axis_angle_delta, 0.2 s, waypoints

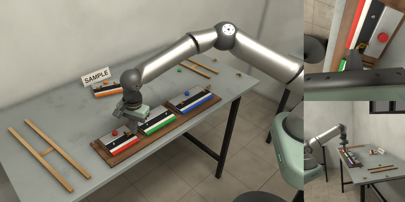R 673 98 64, 1 0 -100, 96 -27 1, 0. Camera 480 813 768, 13 -78 -61, -99 -17 0

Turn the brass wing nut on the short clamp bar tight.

position: 0.6 2.2 0.0; rotation: 0.21 0.92 -0.32 0.4
